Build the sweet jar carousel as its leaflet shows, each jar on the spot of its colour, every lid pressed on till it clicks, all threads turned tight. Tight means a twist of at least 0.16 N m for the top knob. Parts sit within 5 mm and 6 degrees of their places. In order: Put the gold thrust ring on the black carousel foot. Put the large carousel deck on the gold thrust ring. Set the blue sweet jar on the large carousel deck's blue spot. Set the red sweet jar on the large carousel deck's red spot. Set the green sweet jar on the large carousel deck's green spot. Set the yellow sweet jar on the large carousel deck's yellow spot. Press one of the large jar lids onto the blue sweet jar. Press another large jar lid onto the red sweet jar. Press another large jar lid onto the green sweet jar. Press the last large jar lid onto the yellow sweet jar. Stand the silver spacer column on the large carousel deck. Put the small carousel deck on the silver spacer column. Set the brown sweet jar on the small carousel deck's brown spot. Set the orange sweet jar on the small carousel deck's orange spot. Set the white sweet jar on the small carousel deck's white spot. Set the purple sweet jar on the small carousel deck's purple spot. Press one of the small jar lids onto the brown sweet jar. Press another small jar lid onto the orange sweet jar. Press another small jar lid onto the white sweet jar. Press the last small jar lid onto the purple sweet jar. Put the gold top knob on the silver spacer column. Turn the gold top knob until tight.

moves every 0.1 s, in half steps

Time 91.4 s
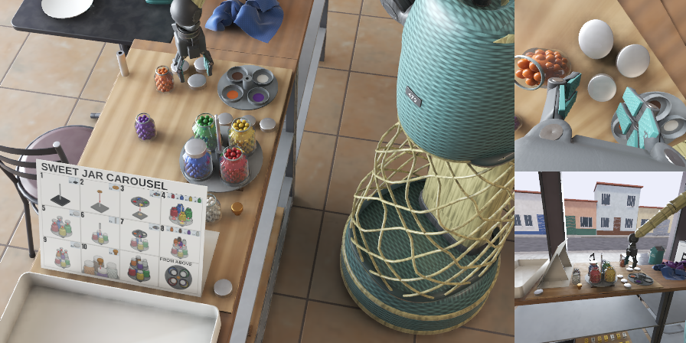C553 R449879636500600500595500530073e511740700

hold
R501500498
R501500498
hold
hold
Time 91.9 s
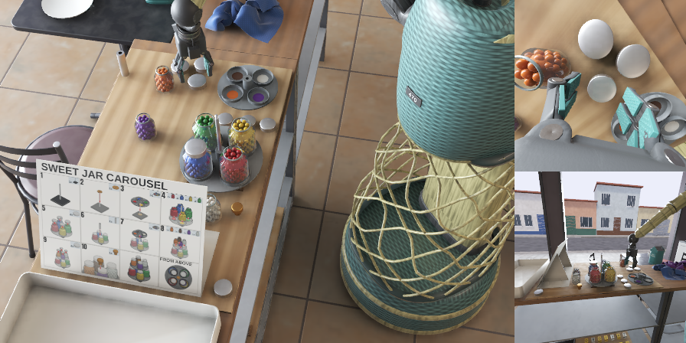C553 R449879636500600500595500530073e510740700

R505518498
R508538497
R505544498e479522492
R501534498
R502518501
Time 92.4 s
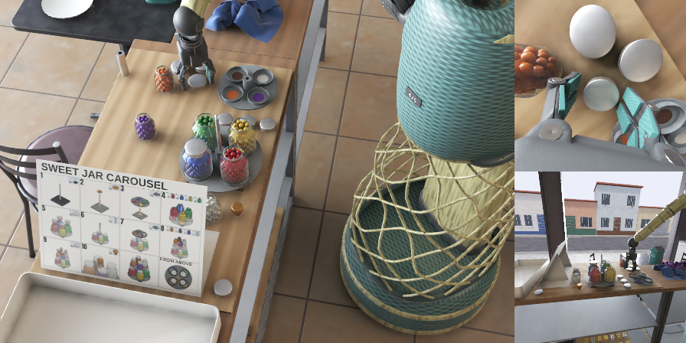C553 R449888636500600500595500530073e506743698

hold
hold
R501498498500500500467
hold
hold
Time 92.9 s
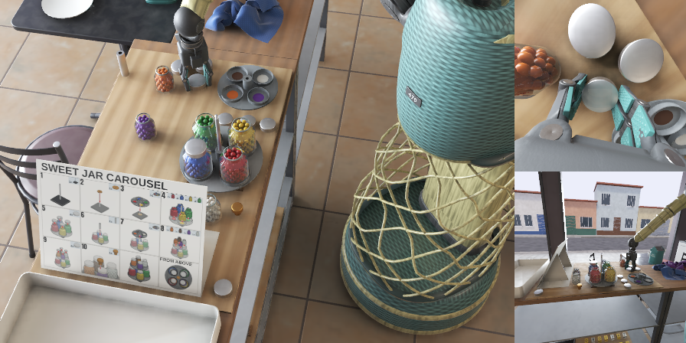C553 R449888636500600500595500530055e506744698

hold
R501494498
R504472495
R512450490e523472507
R532438474e528460500
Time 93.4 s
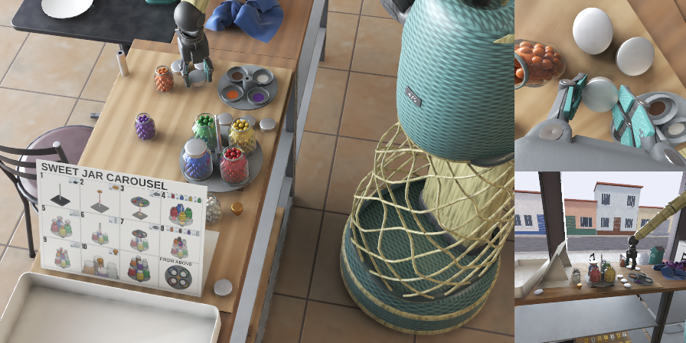C553 R451881634500600500595501530055e509741698

R551438455e526452488
R567448442e520450476
R574460436e513454471
R574468434e508458467
R574468434e507460464
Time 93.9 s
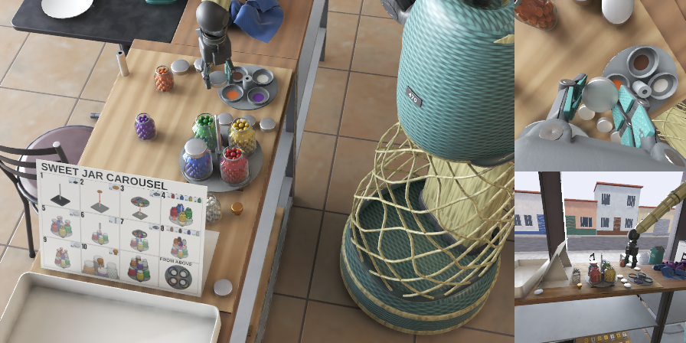C553 R469869619499600500595501530055e514727692

R573466434e508460462
R570464430e507462460
R565464424e501464453
R559464420e498466448
R547464415e494470442
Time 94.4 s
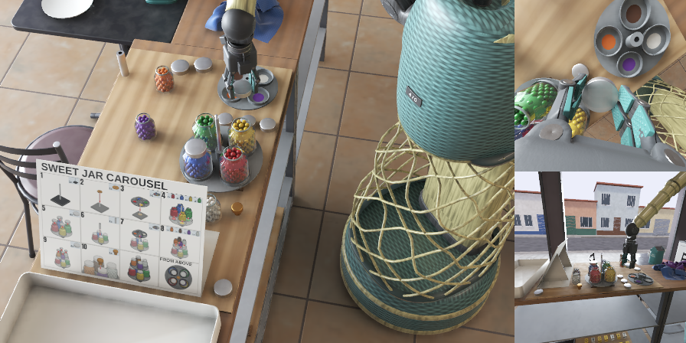C553 R486860599499600501595501530055e515715678

R537462409e491474439
R528462406
R518464404
R506464401
R497464400e482494440
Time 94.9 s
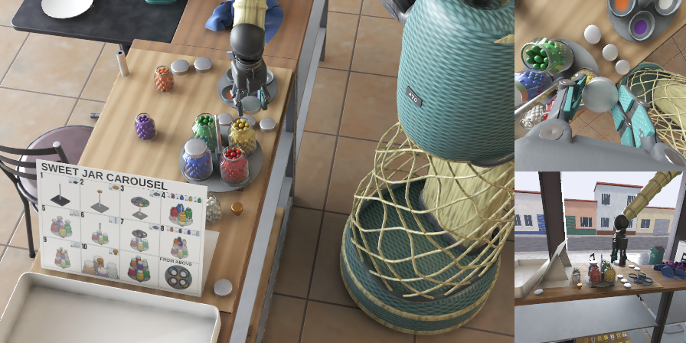C553 R491850574499600501595500530055e513708658

R487464401
R480466402
R478466402
R478468402
R478476402
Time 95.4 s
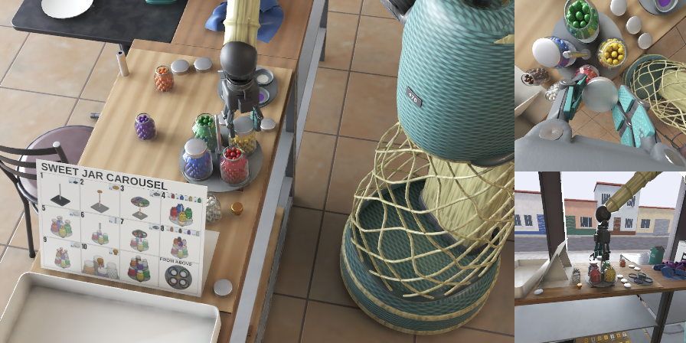C553 R486841548500600501595500530055e509707640

R478492406e476514429
R483522427
R487548450
R494548476
R498536493
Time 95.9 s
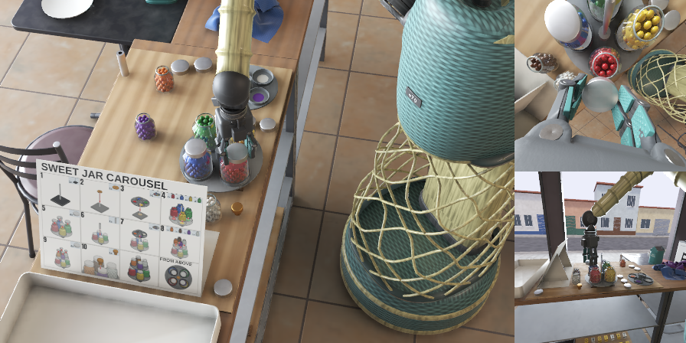C553 R483849533500600501595500530055e502711623

R500520500
R500510500
hold
hold
hold
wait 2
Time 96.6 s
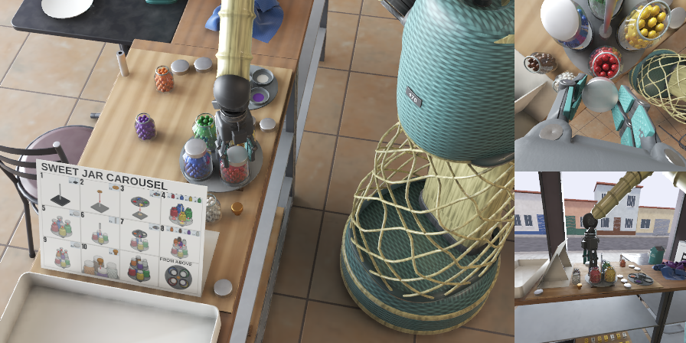C553 R483851533500600500595500530055e502712621

R493506523
R485510546
R483510551
R485510539e493510536
R493514519e492510516
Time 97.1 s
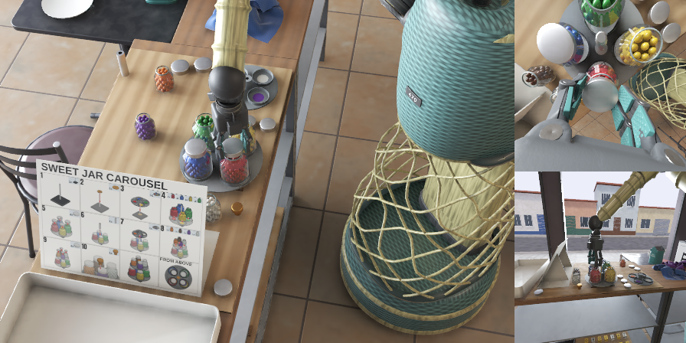C553 R479853543500600500595500530055e501714629

R499518504e491508495
R500520500e492506486
R500520500e494506489
R502520501e494508489
R502520501e494508489
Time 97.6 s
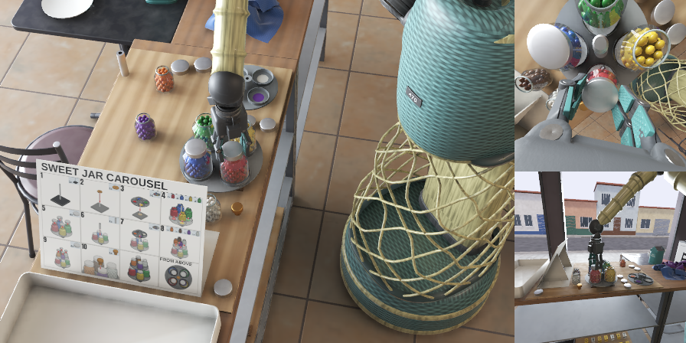C553 R479858543500600500595500530055e498716627

R500524500e494508483
R498520499e495506485
R499516502
hold
R497514503
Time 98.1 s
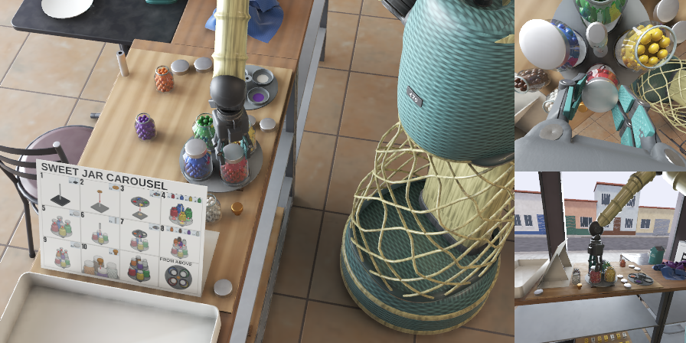C553 R480860543499600500595501530055e498716625

hold
hold
R497504503
R497496503
R499488502
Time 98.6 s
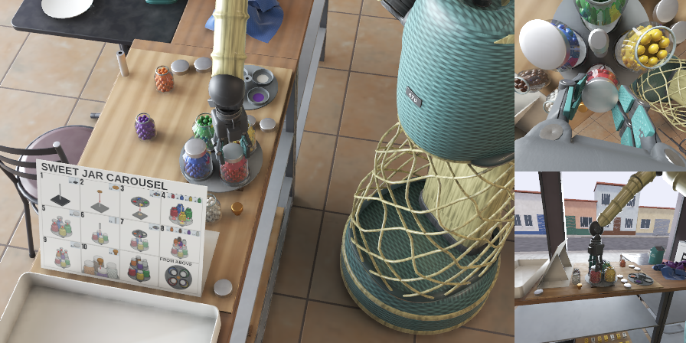C553 R479860543500600500595500530055e498716626

R499484502
R500486500
R500492500
hold
hold
hold
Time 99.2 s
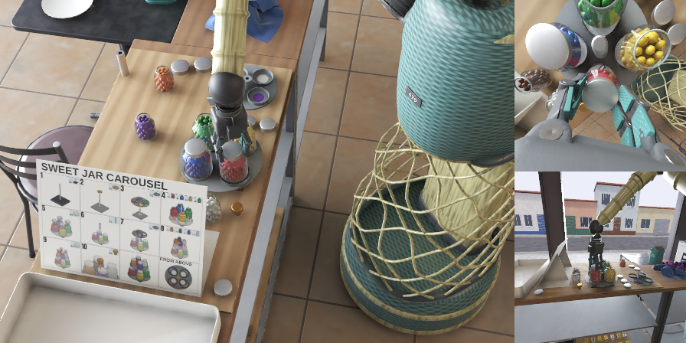C553 R479858544500600500595500530055e499715627

R501504498
R501510498500500500513
R500508500
hold
R502500501
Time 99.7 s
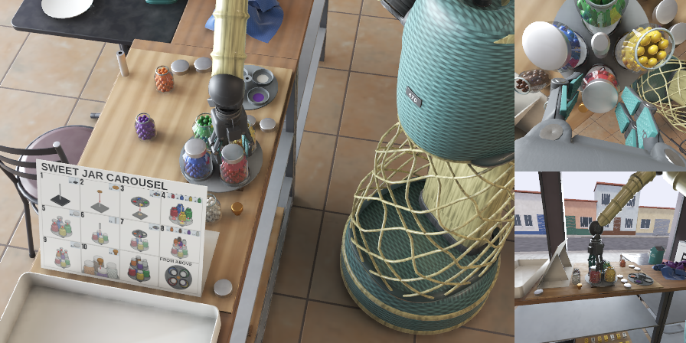C553 R479859543500600500595500530068e498716626

R502496501
R499472502
R495446509500502500500
R482428530500510500500e523478562
R470430551500520500500e526482578
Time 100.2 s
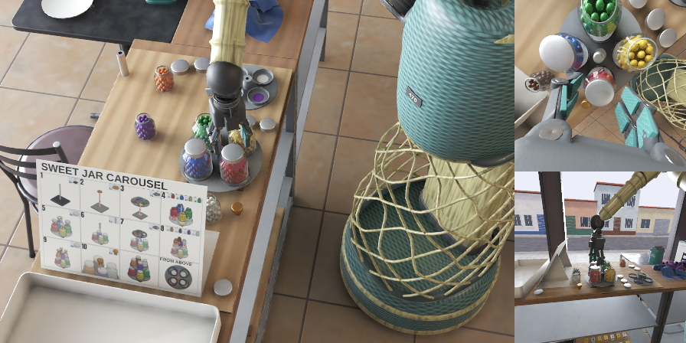C553 R477849546499600500596500527068e502712634

R455460573501528498500
R446494586501532498500
R444516590500534500500
R444524590502534501500e504510551
R446526591502534501500
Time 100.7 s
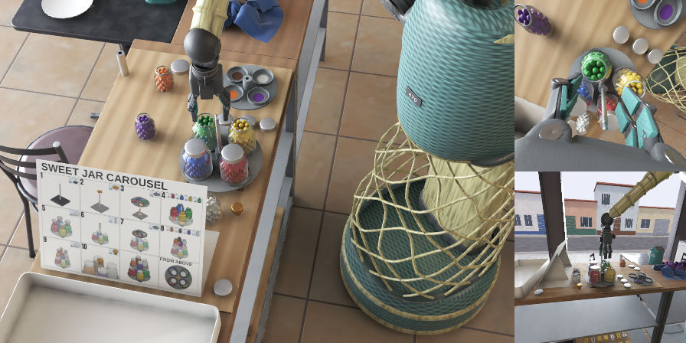C553 R464847568500600500600500498068e506712652

R447528593502534501500
R451528595502534501500
R455528594502534501503e504516546
R456526597502534501500
R458528599502534501500
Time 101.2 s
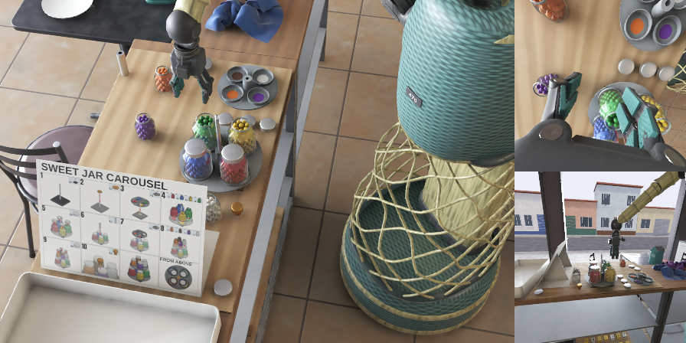C553 R451854594500600500594500467071e507717665

R464528600502534501500
R468526599502534501500e507514543
R470524600502534501500
R473528603500534500500
R475528604502534501500
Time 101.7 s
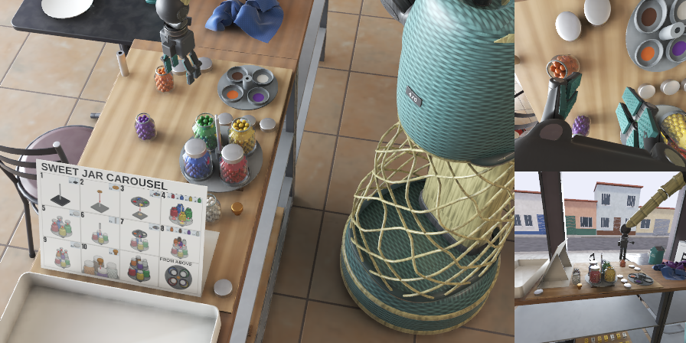C553 R442861622501600499579499439071e509721677

R478526603502534501500e512516537
R478526601502534501500e509518538
R479532599502532501500e504522534
R482544581502526501500
R487556557502518501500
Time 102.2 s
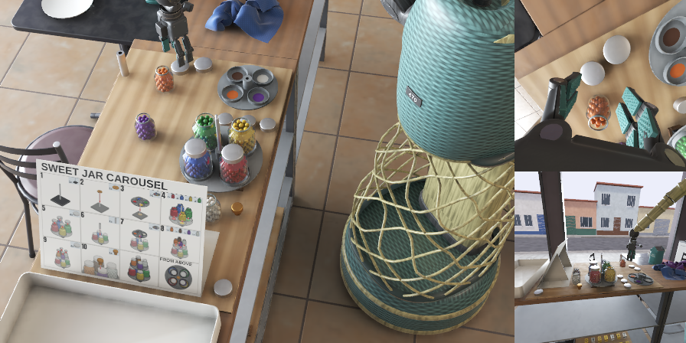C553 R436871648500600499558499418071e510727687

R493548529502510501500
R500536511
R502518501
R501508498
hold
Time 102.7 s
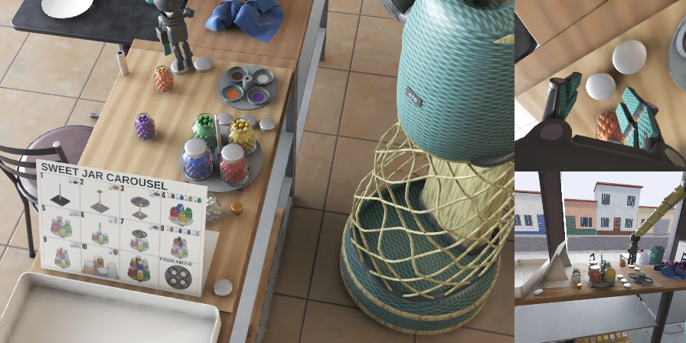C553 R435879652500600500554500416071e507731686

hold
hold
R504518501
R505536504e483520500
R503542503e481524499
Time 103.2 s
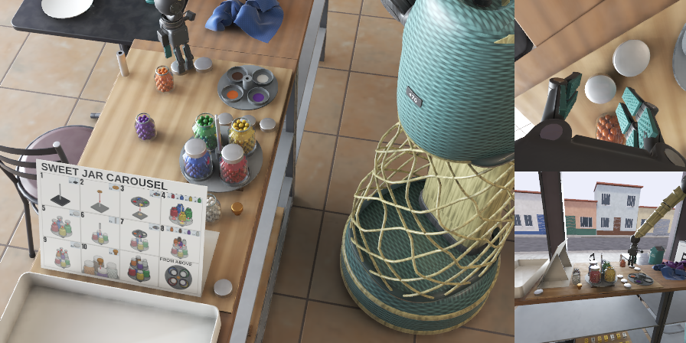C553 R436883652500600500554500416071e505733686

R500534500e484520496
R501518498e491512496
Re498502499
hold
R503498499500500500469
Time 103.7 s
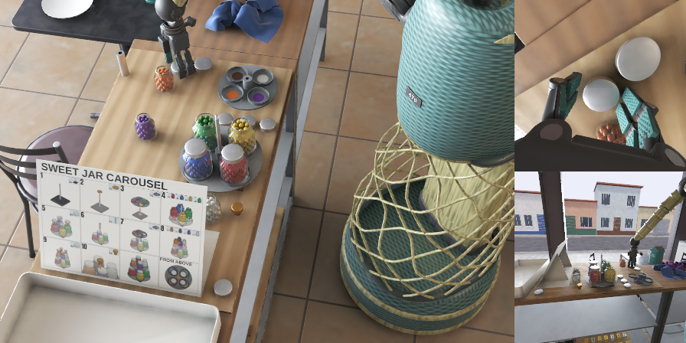C553 R435888652500600500554500416071e502736685

R502500501
hold
hold
R501494498
R501474498
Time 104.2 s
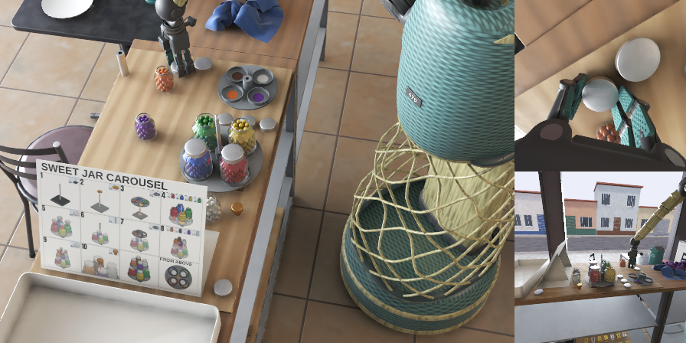C553 R436888652500600500554500416054e503736686

R501448496
R504422484e535458505
R507410471e539450500
R510414452e532450484
R512426436e521454472
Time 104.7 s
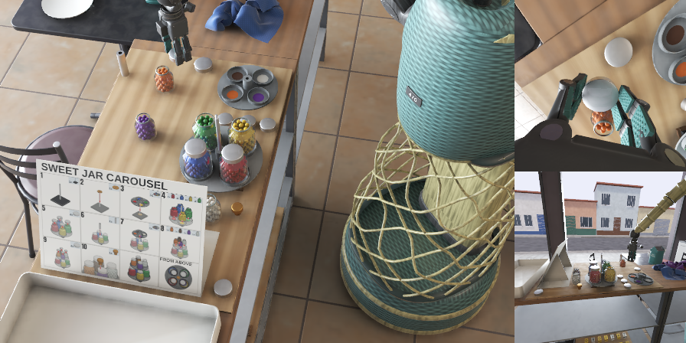C553 R437869647500600500554500416054e511724685

R516444420e509460459
R517460410e500466451
R520476403e492474443
R519482400e488478442
R519484400e489480440
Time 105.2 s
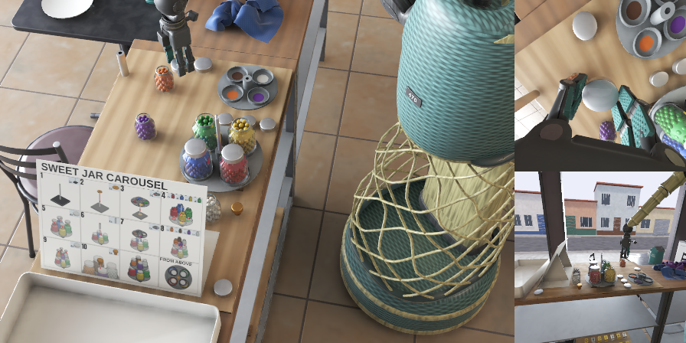C553 R441859623500600501554501416054e511715670

R521484401e489480440
R521484401e489482438
R519484400e490484436
R519486400e492486437
R520484403e494488438
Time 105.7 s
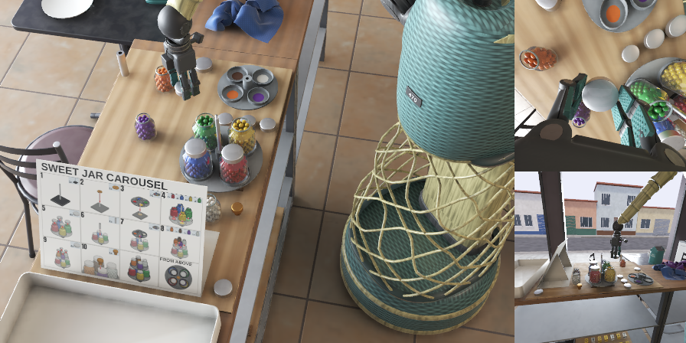C553 R446855596500600501554501416054e508710651

R520484403e494488438
R519486405e496492438
R517486412e496494443
R514488424e499496452
R510490446
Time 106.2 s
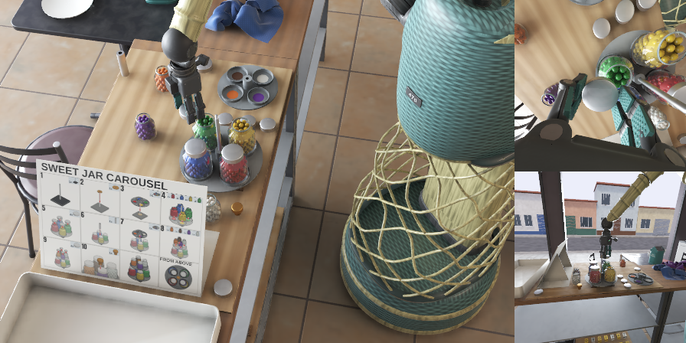C553 R451851572500600501554501416054e507707635

R508494467
R505496482
R501498492
R501500496
hold
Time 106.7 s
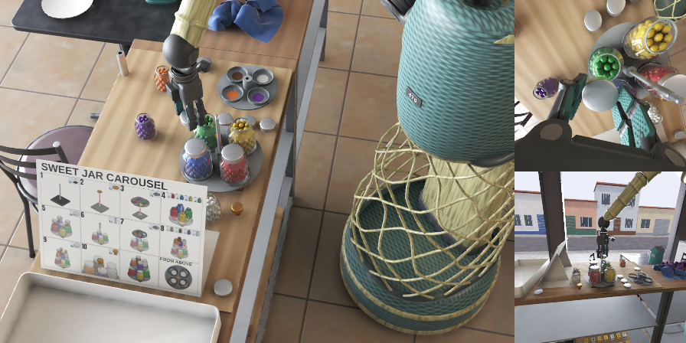C553 R452851567500600500554500416054e507707631

hold
hold
hold
R519504512
R538510525
R543510527
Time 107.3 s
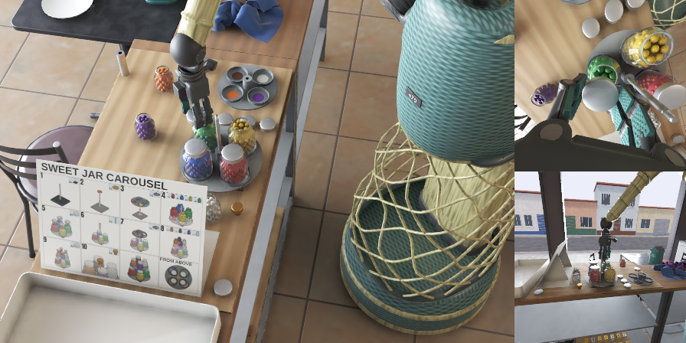C553 R457852570500600500554500416054e509706632

R533508521
R518514509
R506518502
R500520500
R500520500e486510497
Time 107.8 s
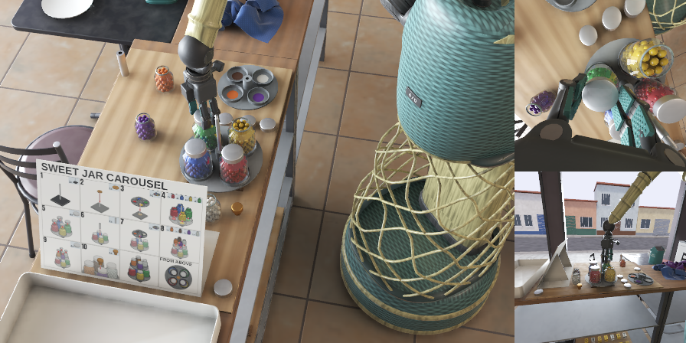C553 R460856572500600500554500416054e509705631

R502520501
R500520500
R500522500
R501518498
R503516499
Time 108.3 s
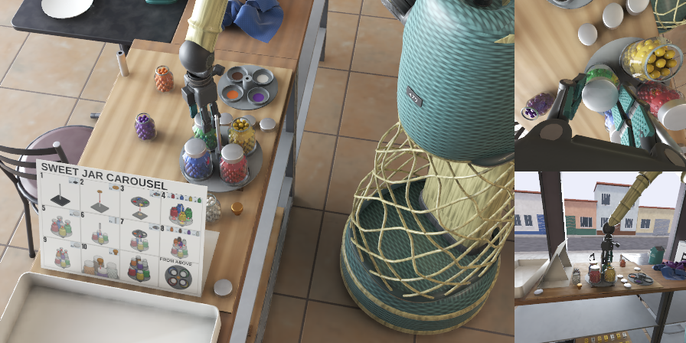C553 R460860572500600500554500416055e507707630

hold
hold
R501506498
R501498498
R501490498
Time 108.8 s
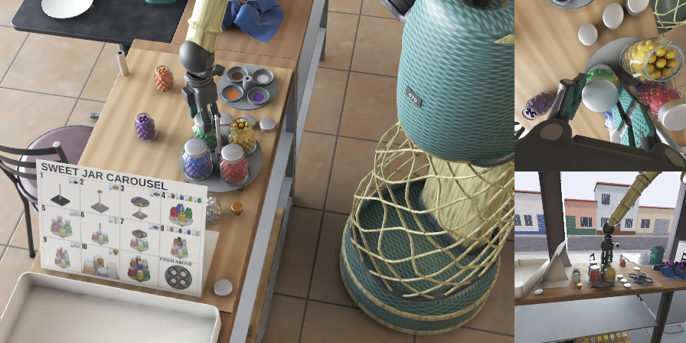C553 R460859572500600501554501416054e507707629

R503484499
R502486501
hold
hold
hold
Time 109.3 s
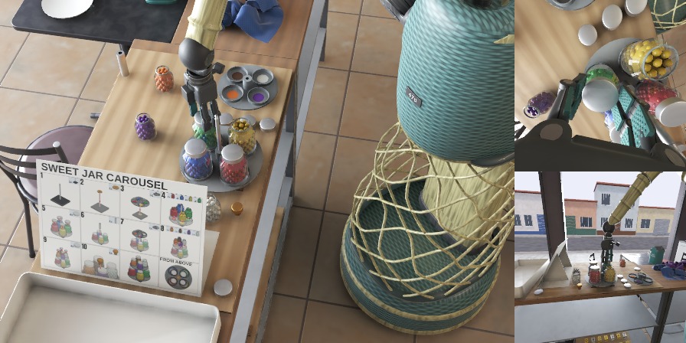C553 R460858572500600500554500416054e508706631

hold
hold
R500504500
R500512500500500500514
hold
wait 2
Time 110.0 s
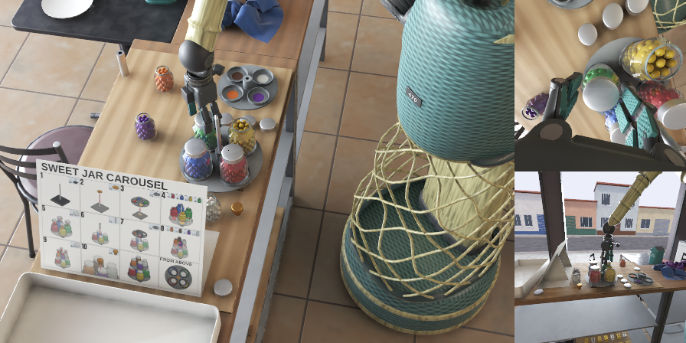C553 R460859572500600500554500416069e507707630

R502496501
R501476503
R500454511500498500500e522484538
R498448540500490500500
R494462571500480500500
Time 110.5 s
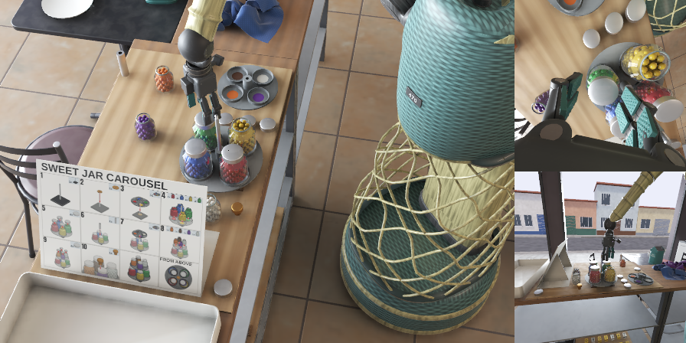C553 R460852576500600500557500418069e511704638

R492496589500476500500
R490524593500474500500
R491538591502474501500e493530579
R493540591502474501500e494532577
R494540594502474501500e497532574
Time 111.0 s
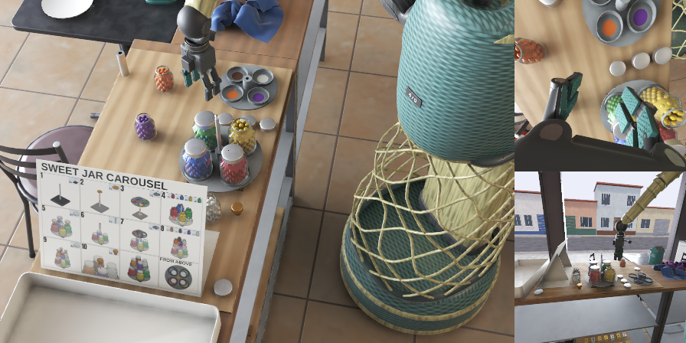C553 R458857601500600500575500433069e512710661

R494540594502474501503
R492540593502476501500
R492540593502476501500
R492538593502474501500e510540575
R492538593502474501500
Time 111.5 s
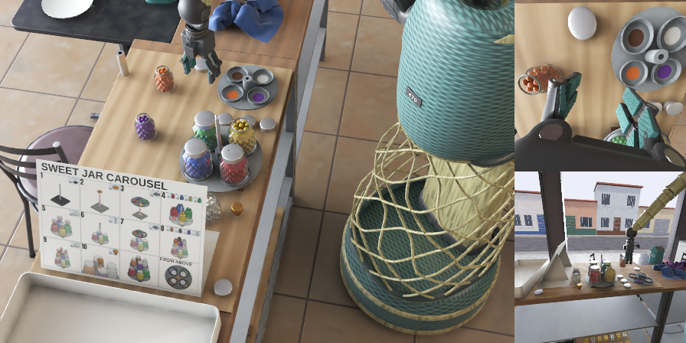C553 R456867626500600500588500453072e513720682

R492540593502474501500
R493538591502476501500
R495534581502478501500
R494528571502480501500e505510519
R495520552502486501500e497490486
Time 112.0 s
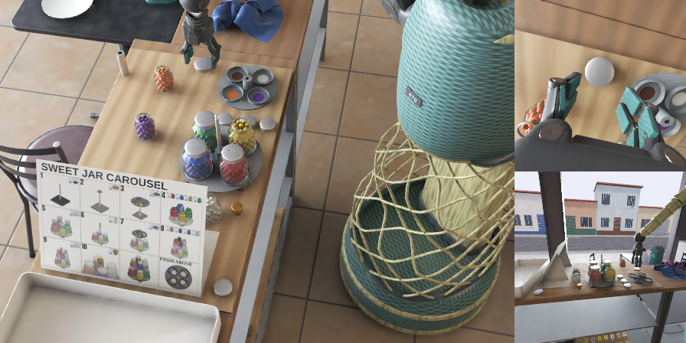C553 R454877649500600499597500474072e517729697

R497512531502492501500e493482474
R499504515502496501500e495488481
R502500507e497494492
Re499498497
hold
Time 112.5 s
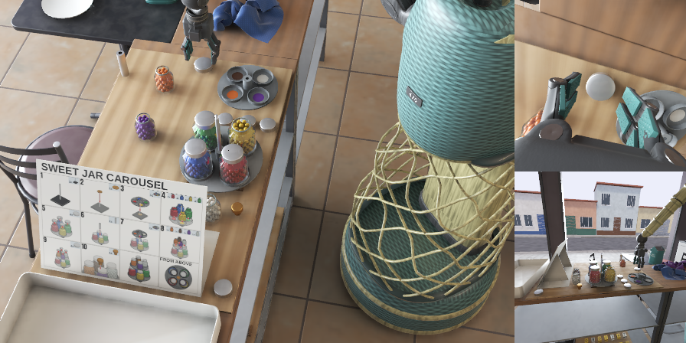C553 R454879654500600500597500478072e516726693

hold
hold
hold
R500498500500498500500
hold
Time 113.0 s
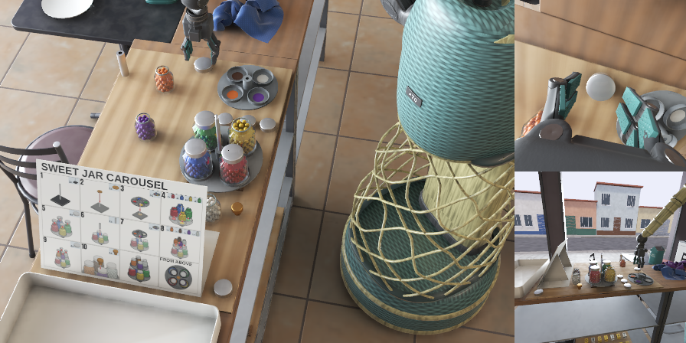C553 R453879654500600500598500478072e516726693

R501500498500500500500
hold
R501500498
R502518501
R502536501
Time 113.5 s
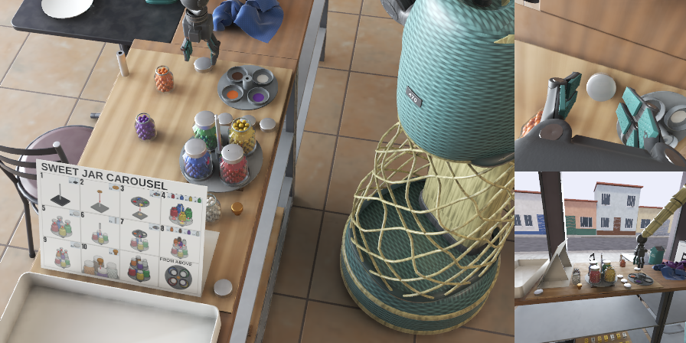C553 R453881654500600500598500478072e515727693

R500540500
R501534498
R503518499
R503504499
hold
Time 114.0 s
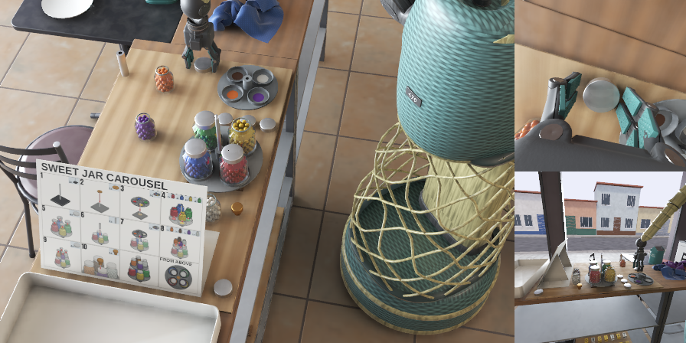C553 R453888655500600500598500478072e510731691

R501498498500500500468
hold
hold
hold
hold
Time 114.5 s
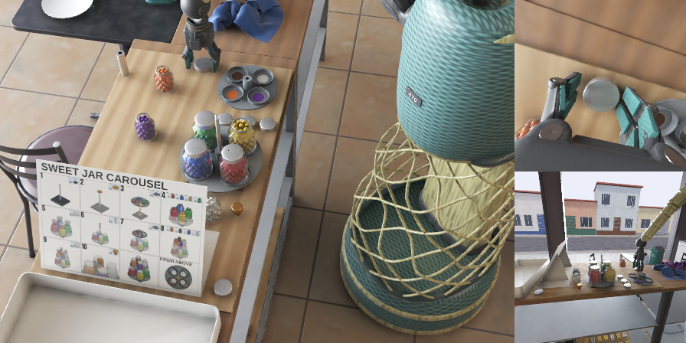C553 R453888654500600500598500478071e510731691

hold
hold
hold
R503496499
R510476491
R519456477e524466494
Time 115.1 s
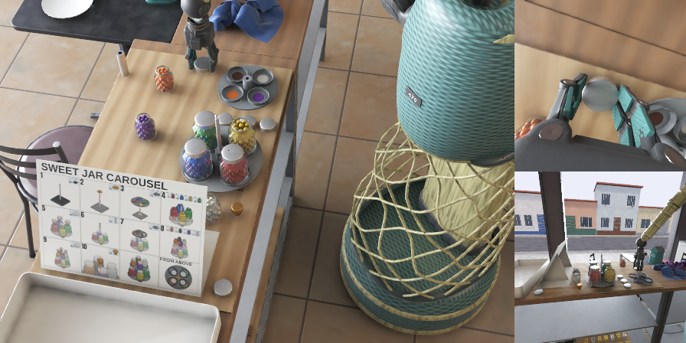C553 R454886654500600500598500478054e511729691

R538448452e524454477
R556454432e518446458
R564458422e514444446
R565460420e514448446
R564460422e517450444
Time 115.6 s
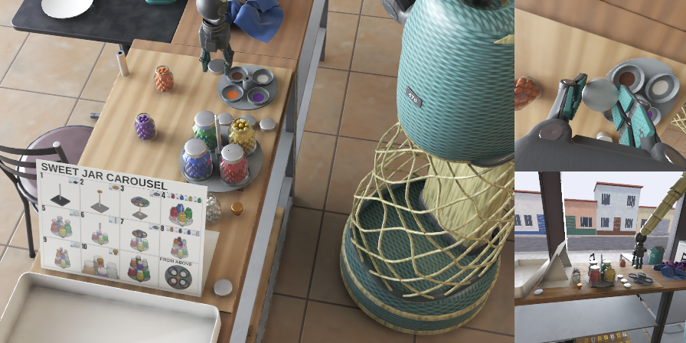C553 R468874637499600501598501478054e516714678

R562462421e518454447
R556460414e518458447
R551458410e518462447
R543458409e516466448
R536458407e514470452
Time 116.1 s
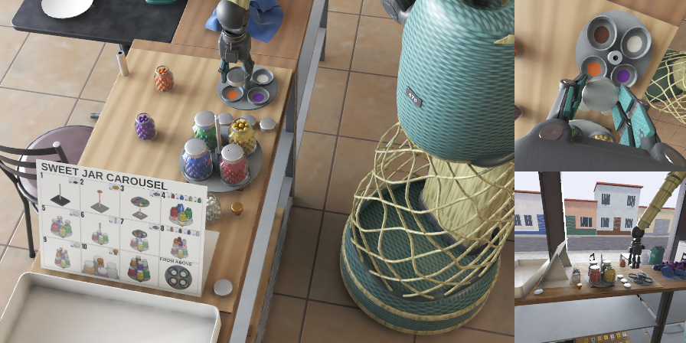C553 R483863614500600501598501478054e521702661

R528458404e511476455
R523460402e508480456
R515460401e503486458
R506460400
R499460397
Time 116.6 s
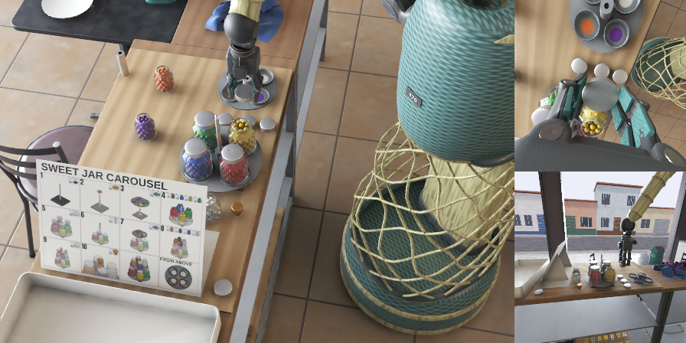C553 R488853588500600501598501478054e523696647

R497460396
R494460397
R496466400
R496488411e479508449
R496514428
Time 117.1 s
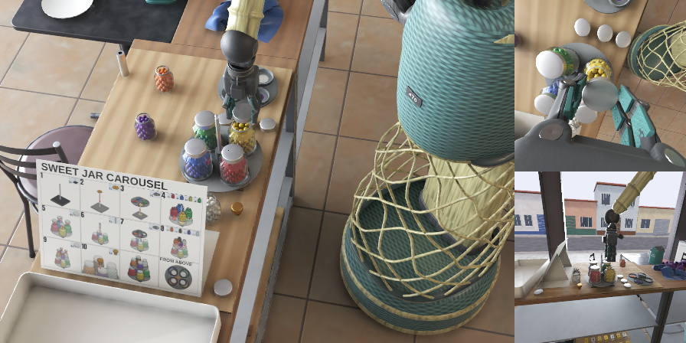C553 R487844562500600501598500478054e522695632

R495528457
R496528481
R500518496
R500510500
R500504500
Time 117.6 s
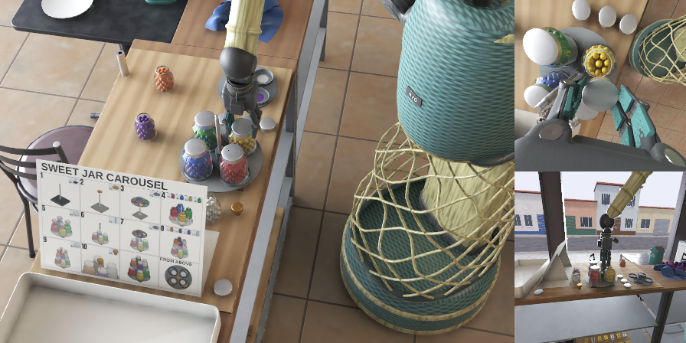C553 R486850556500600500598500478054e517698624

hold
hold
hold
hold
R499502515
R497506531
